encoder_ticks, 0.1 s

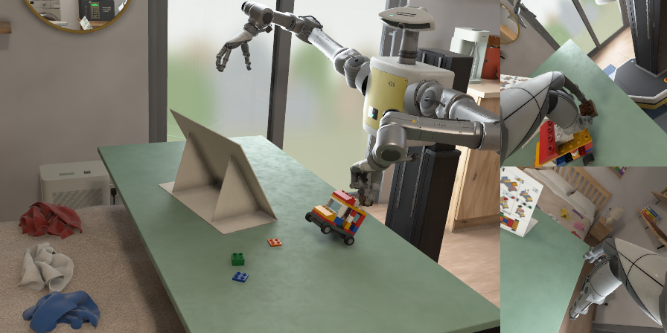R joints 62 105 -44 103 -82 69 -159, 511 -441 328, 0 0 -100, 100 0 0, 104, tips 9 -10 133, 25 112 135, 6 113 135, -11 113 131. L joints 17 90 -15 116 126 -74 -66, 428 409 109, 0 -2 -100, 4 100 -2, 13, tips 16 -32 133, 21 -72 135, 7 -48 67, -11 -46 60. Torso joints 639. Base. Camera 1351 1678 749, -38 -86 -34, -92 38 6
2756,3240,1544,3218,1112,2828,238,104,9,-10,133,25,112,135,6,113,135,-11,113,131,2239,3072,1878,3371,3477,1207,1300,13,16,-32,133,21,-72,135,7,-48,67,-11,-46,60,639,0,0,2048

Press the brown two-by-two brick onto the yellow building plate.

2756,3243,1544,3220,1113,2827,237,104,9,-10,133,25,112,135,7,113,135,-11,113,131,2233,3076,1882,3373,3481,1211,1297,0,19,-63,121,21,-41,122,7,-48,68,-11,-45,61,640,0,0,2048
